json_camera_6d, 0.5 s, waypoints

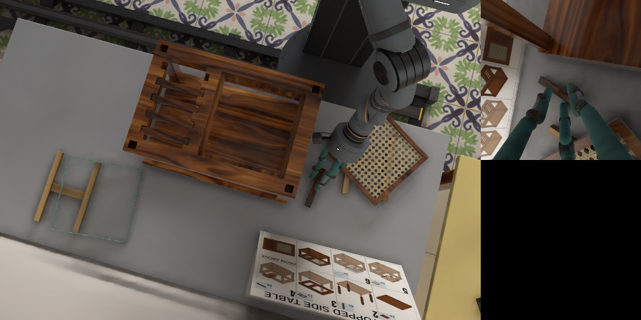R 232 61 1329, -33 64 70, -66 -68 31, 35. Base. Camera 1350, 0 -15 -99
{"arm": {"position": [0.232, 0.061, 1.329], "rotation": [-0.674, 0.355, -0.648, -0.659, -0.684, 0.312], "gripper": 0.035}, "base": [0.000, 0.000, 0.000]}

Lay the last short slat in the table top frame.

{"arm": {"position": [0.232, 0.062, 1.331], "rotation": [-0.674, 0.353, -0.649, -0.658, -0.686, 0.311], "gripper": 0.000}, "base": [0.000, 0.000, 0.000]}
